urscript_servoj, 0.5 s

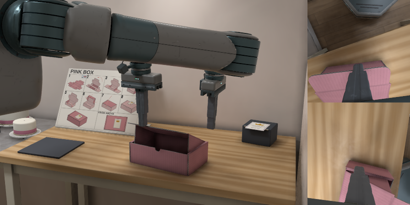R joints 79 36 -86 82 83 -83 -59, 698 -230 153, 3 6 -100, -96 -27 -4, 0. L joints 94 4 -104 103 87 -77 111, 503 -90 179, 5 1 -100, -20 98 0, 0. Torso joints 767. Base. Camera -368 -933 529, 72 66 -23, 67 -74 0
servoj([1.3873, 0.6256, -1.4978, 1.4375, 1.4451, -1.4540, -1.0372]) # right
rq_move(255) # right
servoj([1.6335, 0.0653, -1.8120, 1.7905, 1.5240, -1.3466, 1.9300]) # left
rq_move(255) # left
set_torso([0.767])
set_base([0.000, 0.000, 0.0000])

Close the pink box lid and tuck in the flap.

servoj([1.4134, 0.2799, -1.5611, 0.9459, 1.5471, -1.5843, -2.1829]) # right
servoj([1.5817, 0.0481, -1.8495, 1.8025, 1.4601, -1.3213, 1.9744]) # left
set_base([0.000, 0.000, -0.0001])
